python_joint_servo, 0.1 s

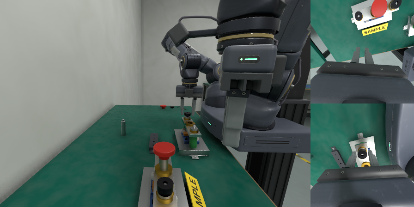R joints -7 57 56 118 -64 67 -158, 278 48 119, 0 0 -100, -99 15 0, 37. L joints 51 4 10 103 -18 61 -55, 302 486 217, 0 0 -100, -35 -94 0, 15. Torso joints 508. Base. Camera 413 696 314, 2 -97 -23, -100 -2 1
right.servo_j([-0.117, 0.996, 0.975, 2.059, -1.110, 1.176, -2.763])
right.gripper.move(0.037)
left.servo_j([0.882, 0.062, 0.171, 1.796, -0.314, 1.070, -0.951])
left.gripper.move(0.015)
torso.move(0.508)
base.move(0.000, 0.000, 0.000)

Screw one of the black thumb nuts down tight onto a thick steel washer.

right.servo_j([-0.118, 0.998, 0.974, 2.061, -1.112, 1.174, -2.759])
right.gripper.move(0.000)
